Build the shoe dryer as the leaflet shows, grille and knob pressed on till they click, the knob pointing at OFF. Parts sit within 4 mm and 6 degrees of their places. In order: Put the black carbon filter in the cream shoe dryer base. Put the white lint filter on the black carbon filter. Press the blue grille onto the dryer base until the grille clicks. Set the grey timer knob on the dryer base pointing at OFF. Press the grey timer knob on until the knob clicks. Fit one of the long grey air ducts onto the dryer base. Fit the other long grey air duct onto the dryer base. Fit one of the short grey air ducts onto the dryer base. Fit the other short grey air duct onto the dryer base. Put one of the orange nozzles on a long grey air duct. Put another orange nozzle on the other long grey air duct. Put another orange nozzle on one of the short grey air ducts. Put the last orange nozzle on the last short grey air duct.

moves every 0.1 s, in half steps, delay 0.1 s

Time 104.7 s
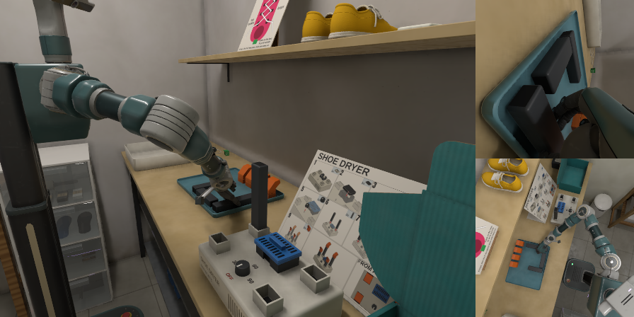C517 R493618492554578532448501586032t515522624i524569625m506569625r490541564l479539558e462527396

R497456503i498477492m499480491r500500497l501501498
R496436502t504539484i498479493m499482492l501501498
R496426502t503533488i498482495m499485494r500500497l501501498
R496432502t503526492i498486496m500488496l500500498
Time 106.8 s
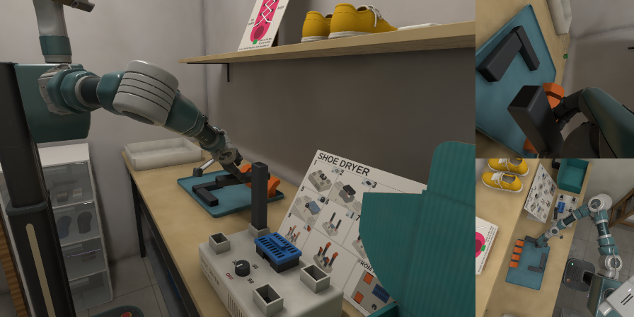C517 R499588482553578531464488592033t515521624i524569626m506569626r490543556l478542551e454511381

R535432440519530515500t503526493i499487497m499489496
R534436441517530517500
R533438443517530517500t503525493
R530440443517530517500t502524494
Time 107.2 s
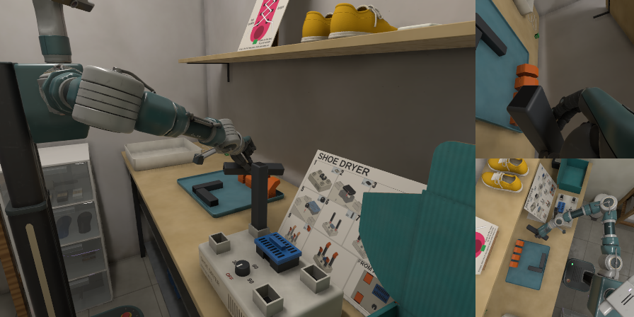C517 R508575468551581530487472595033t515522624i524569626m506569625r490543556l478542551e442512370

R527444443516530518500
R525448444516530518500t502522494i498488497m500490497
R524452446517532517500t502521495m500491497
R521456446517532517500t502520495i498489497
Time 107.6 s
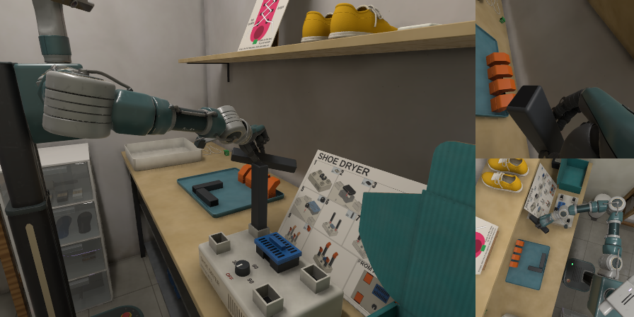C517 R515563456546584530513460591033t515521624i524569626m506569625r490543556l478542551e434513364

R520460447517530517500m500492497
R519466449516530515500t502519496i499490498
R516470452517532514500
R513472452519532515500
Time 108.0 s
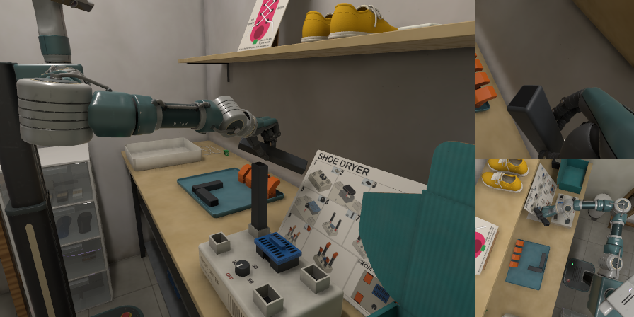C517 R520555444543585530538453579033t515521624i523569626m507569625r490543556l478542551e427515360

R513476452520530514500
R513480452519530512500t502518496m499493498
R510482454519530512500
R509484456522532512500t502517496i499491498
